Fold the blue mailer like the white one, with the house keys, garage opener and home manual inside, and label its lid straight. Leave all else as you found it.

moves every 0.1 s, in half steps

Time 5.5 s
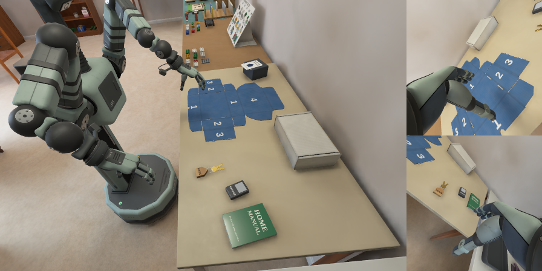C546 R443614328499600500600501495081t513490603i518589604m503590605r489590602e405539382 L479621446499600500400499506081t513510603i518411604m503411605r489410602e409538490

R499498502 L499498502
Lt506497501i500497499m500499500
Lt531478501i501492497m500492499r500497499
L496500502t549452489i503479488m500481496r499490496
R496498502 Lt543430472i504474481m500470487r497477487
Lt510425460i504477481m500471483r496474483
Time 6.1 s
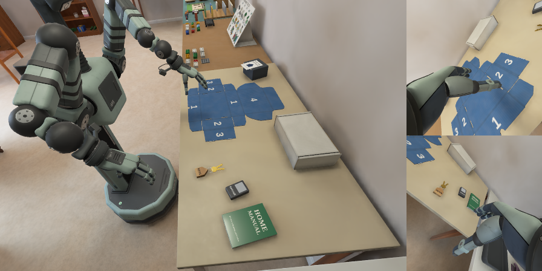C546 R443614328499600500600501495081t513490603i518589604m503590605r489590602e405539382 L479621446499600500400499506065t562469595i520393595m503391601r488399598e409538490

Lt488446469m500484489r497483488
Lm500492493r499492493
Lt489488492m500496495r499495495
Lt493495497
Rt500499500i500502500
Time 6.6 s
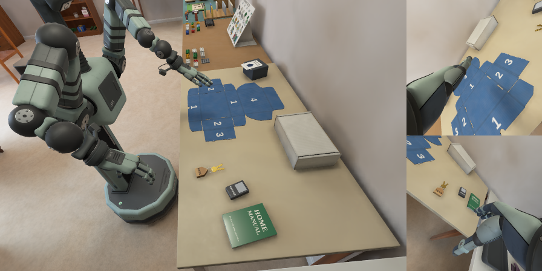C546 R443614328499600500600501495081t513490603i518589604m503590605r489590602e405539382 L479621446499600500400499506024t549414563i522382585m503372586r485379582e409538490

Rt500493497i500508496m500505498r500502499
Rt499487493i500512493m500512493r500508496
Rt500482488i500518488m500514491r500512493 Lm500500501
Rt499486489i500517487m500513490r500518487
Rt501492493m500510492r500513490
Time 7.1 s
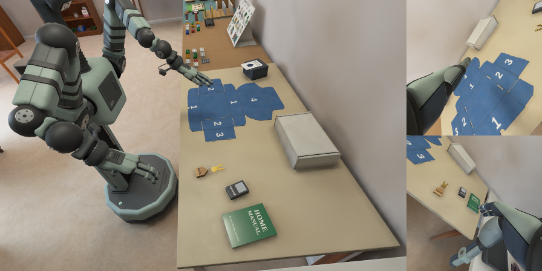C546 R443614328499600500600501495081t512475595i518605596m503603597r489602595e405539382 L479621446499600500400499506024t547413563i522382585m503371586r485378582e409538490

Rm500507494r500509493
Rt501497497
Lm500500499
R499492502 L499492502
R499480502r500500499e502482501 L499480502e503482499
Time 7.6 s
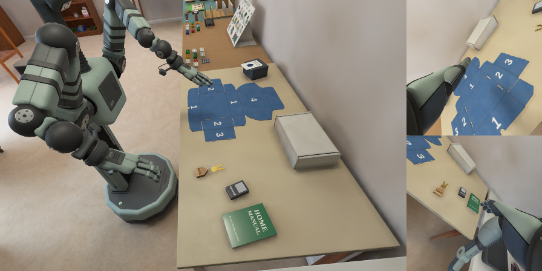C546 R443613328499600500600501495081t513468589i518610590m503610591r489611588e405539382 L479621446499600500400499506024t547413563i522382585m503372586r485378582e409538490

R496464502e503464499 L499464502e504466500
R496460502e505458499 L498460503e505458499
R498468503e505468499 L496468502m500500501e504468498
R499482502e503482499 L497482501e503484499
Le503498499
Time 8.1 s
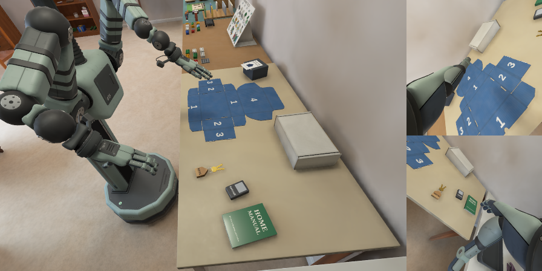C546 R443605328499600500600501495081t513468589i518610589m503610591r489611587e405530382 L479612446499600500400499506024t547413563i522382584m503371586r485378582e409529490

hold
Li500498497
L498498503m500500499
hold
B498505507
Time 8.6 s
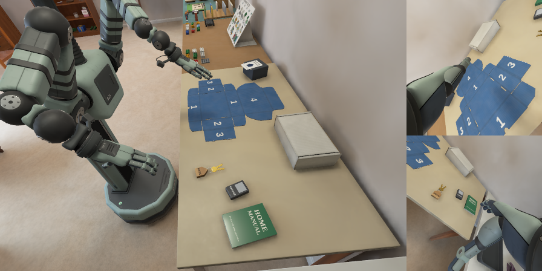C546 R443605328499600500600501495081t513468589i518610589m503610591r489611587e405530382 L479612446499600500400499505024t547413563i522382584m503372586r485378582e409529490

B494515523
B490525538
R495490516 B488528543
Lm500500501 B490524535
B495513519
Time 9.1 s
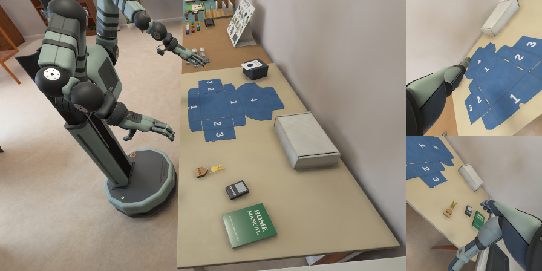C546 R452604356500600499600500508081t513468589i518610589m503610591r489611587e407530401 L472612477499600499400499493024t547413563i522382584m503371585r485378582e398529508

hold
hold
hold
Lm500500499
hold
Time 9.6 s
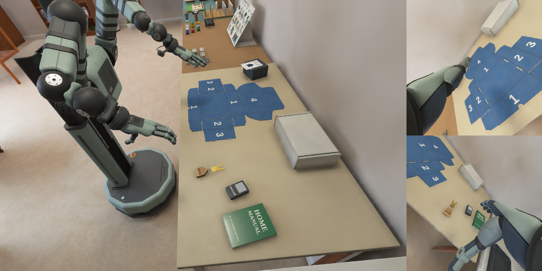C546 R453606352499600500600501508081t513468589i518610589m503610591r489611587e407530401 L473613473499600500400499493024t547413563i522382584m503372586r485378582e398529508

hold
hold
hold
Lm500500501
R500498504t500501501i500499501m500499501r500499501 L498500503
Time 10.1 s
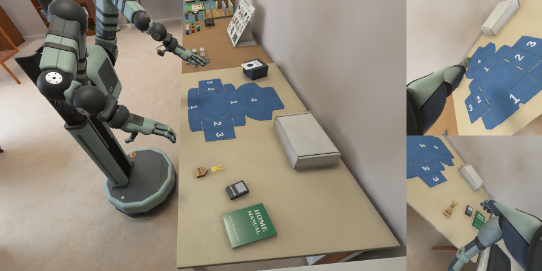C546 R453605353499600500600501508081t513468589i518610589m503610591r489611587e407530401 L473613474499600500400499493024t547413563i522382584m503371585r485378582e398529509

R519508527498496499500t500504504i500495504m500496504r500496504 L508512535506510501500
R543524553496492500500t500508507i500492507m500492507r500492507 L524528570512520503500
R560534567495490501500t500510508i500490508m500490508r500490508 L536538590516526505500
R566536570493490500500t500509507i500489508m500489508r500489508 L536540593516526505500m500500499
R563534567494490499500t500507504i500494504m500494504r500495504 L535536587516526505500
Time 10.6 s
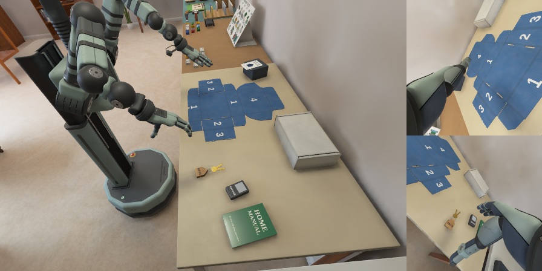C546 R467613367499600495599502515081t513479598i518598599m503599601r489599597e414535411 L480621494497599513401495512024t547413563i522381584m503372586r485378582e403533518

R559532566496490500500i500495502m500496502r500496503 L533534586519526504500
R557534565496490500500t500501501i500496502r500498501 L535534587519528504500
R560534565496488500500t500505501i500491503m500494501e514520527 L538534587517528503500
R561534566496488500500t500497498i500500501m500499500e504506509 L540536586516526505500
R561532566494490499500t500500499i500502499e503502499 L540534586518526506500m500500501
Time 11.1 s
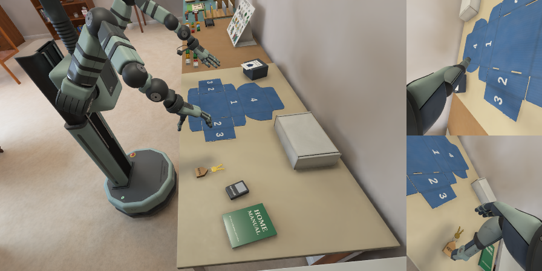C546 R484623385499600491597503525081t513483599i518593602m503594602r489596599e419541419 L491631518498596529408487536024t547413563i522381584m503372585r485378582e411540527

R562534564494490499500t500504502i500499500m500500501e508504493 L541534584519528504500
R561534566494490499500t500498499i500501499m500501500e515510486 L542534582517528503500
R561534566496490500500t500501500e522518490 L543542578517526503500
R561532566496490500500t500498499i500503499e530526492 L542552571515522502500i500499499
R562532564496490500500t501501500e535534499 L538568545509514501500
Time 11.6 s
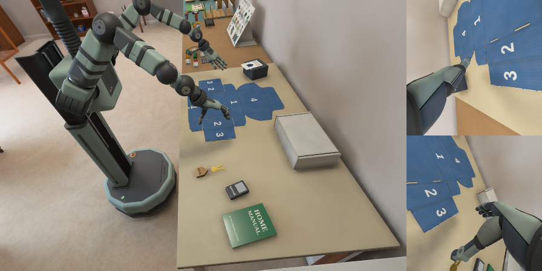C546 R501633403500599485594505534081t513483600i518595601m503596602r489596599e423544417 L503644540503590543419477554025t547413563i522381583m503372586r485378582e421553532

R561534563494490499500t500500501 L532582521504506500500m500500499
R558542559494490499500t499500500 L518560506i500499499
R553552552496492500500t499500500 L503522499i500499499
R543568534498494499500
R530582515 Li500499499
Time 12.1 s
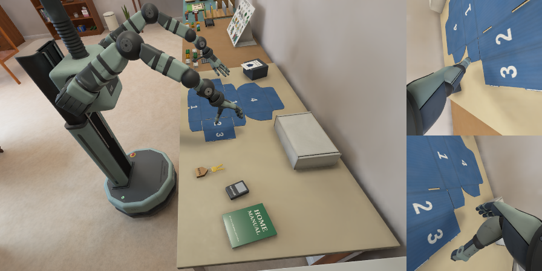C546 R516648416501598481591507541081t513483600i518595601m503596602r489596599e434559420 L506654542504590544420476555025t547413563i522380582m503372585r485378582e427563532

R517560503
R505522499
L498498499
hold
hold
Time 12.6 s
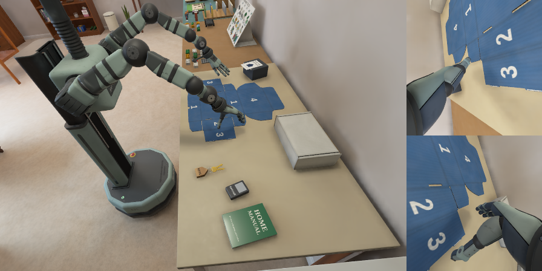C546 R518654416501598481591507541081t513483600i518595601m503596602r489596599e437565419 L507654542504590544420476555025t547413563i522379581m503372585r485378582e427563532

R498500499
hold
L497496498
hold
hold
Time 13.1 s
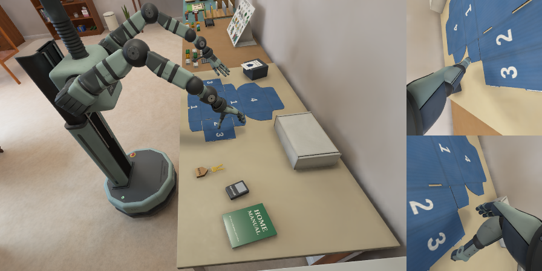C546 R518654416501598481591507541081t513483600i518595601m503596602r489596599e438565419 L507654542504590544420476555025t547413563i522379581m503372585r485378582e427563532

hold
R497530501 L497530501
R496558502 L497560501
R499560502 L499560502
R498542499 L499540502
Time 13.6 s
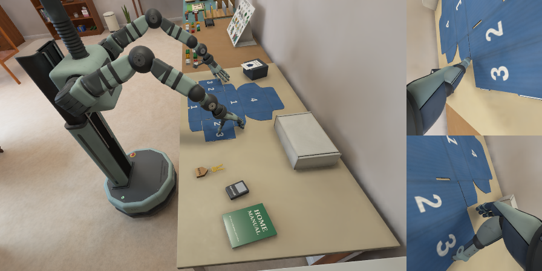C546 R518664417501598481591507541081t513483600i518595601m503596602r489596599e440571419 L507665542503590544420476555025t547413563i522379581m503372585r485378582e430569532

R496528500 L496526500
R493518500 L492518498
R478514506 L481512489i500502502
R466512510 L469510477m501501501
R464510495i501498501m502497502e497486494 L467506469i503502502m502501501
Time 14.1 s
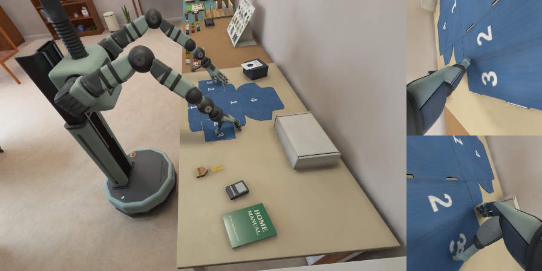C546 R514667418503598482591505541081t513483600i517597600m502599600r489596599e440571421 L503668539505590544419478554026t547413563i518378580m502371584r485378582e430570533

R464508474e499484478 L468504463
R451508460i502497501m502494502 L455504458
R436510458i502496502m501492503 L441504459501504505500i505502502m503502503e490474497
R424510468499502506500m501491503 L431504467e487474502
R421510477t500502501i501496502m500495502 L426506476502504504500m503501502e485474503
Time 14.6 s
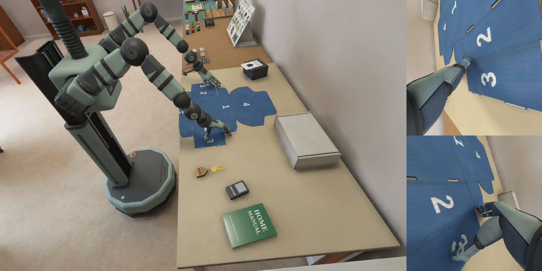C546 R500667409504598482592504540081t513483600i517597600m503600601r489596599e437563418 L490668530505590543419478555026t547413563i518379580m503371585r485378582e427562532

R421510484t500507502i500494502m500494501 L424506484i506502502m503501502
R419510488499500506500t500510503i501493502m500493501e488474484 L424506488
R418510490e490474481 L424506491i507503503
R420512491t502508503i501493503 L426506492i508502502
R434512494t503509503i501492504m501496502 L437506493i508502502m503502502
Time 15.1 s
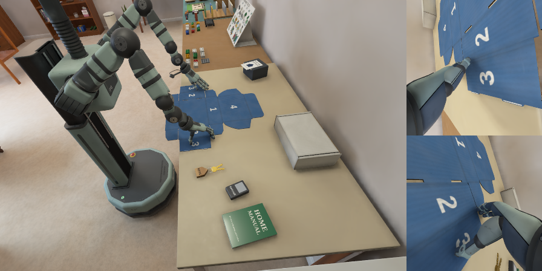C546 R481666406503598481592505540081t509491602i516595601m503595601r489596599e433555416 L471668527506590543419479555027t547413563i521378579m504370584r485378582e421555535

R451512497t503505502i501494503m501498501r500495503 L453506498i508502502
R470514499t504500500i502496502m501499501r500494503 L473506498m502502502
R484514500t504500500i502495502m501497501r500494503 L487506499i507503504m502503504
hold
Rt504500501i502496502m501497502 L492506498i507504505m501504505
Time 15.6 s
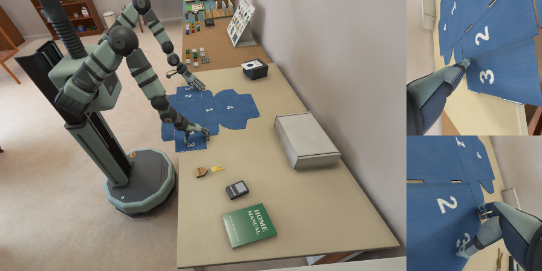C546 R478666406503598481592505540081t509490602i515595601m503596601r489590602e432554416 L468668527506590543419479555027t547413563i522378579m504370584r485378582e420554536

Rt504498500m501498501 Li506505505m501502503
Li506505505m501503504
R490510501t503497499i502497501m501497501r500499500 L493504500i507506505
R498500499 L500494504i507505505m501503504
R507484500t502498500 L508482509
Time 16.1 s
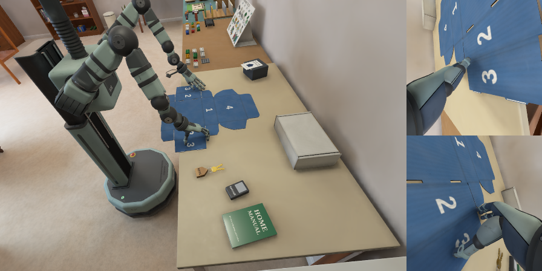C546 R478666406502598481592506540081t512487601i516594601m503595602r490588602e432553416 L468666527505590543420478556024t547413563i526380582m505373588r485378582e419553536

R501470514502498504500i502498501 L515472511504502505500
R487462534505496503500t501496499i501502499m500501500r500508496 L517470510501502503500i503502502m499498497
R465468552506494501500e472466500 L514480512489508503500i495498498m499497496
R452474562508492502500r500506497e470466496 L514492515479514504500i494497497
R447478571508490502500t500499499e472470493 L516500516474518506500i494497497
